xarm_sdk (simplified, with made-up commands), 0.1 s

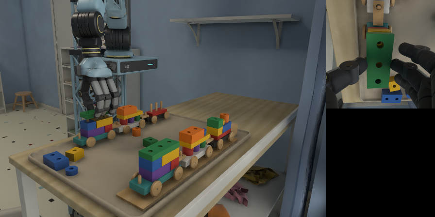R 439 -502 126, 8 0 -100, 99 -6 8, 37, tips 0 -34 172, 30 38 178, 0 26 178, -30 38 178. Base. Camera 1096 -1063 357, -54 80 -26, 82 57 2
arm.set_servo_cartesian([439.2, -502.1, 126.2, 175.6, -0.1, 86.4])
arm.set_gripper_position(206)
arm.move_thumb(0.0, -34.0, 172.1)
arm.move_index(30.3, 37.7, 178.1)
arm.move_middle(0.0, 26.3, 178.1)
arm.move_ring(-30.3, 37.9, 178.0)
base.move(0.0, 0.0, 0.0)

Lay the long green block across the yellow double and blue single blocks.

arm.set_servo_cartesian([438.8, -503.1, 116.0, 175.5, -0.1, 86.3])
arm.set_gripper_position(122)
arm.move_thumb(0.0, -28.0, 170.3)
arm.move_index(30.3, 37.5, 178.1)
arm.move_middle(0.0, 14.9, 174.8)
arm.move_ring(-30.3, 37.4, 178.0)
base.move(0.1, 0.0, 0.0)
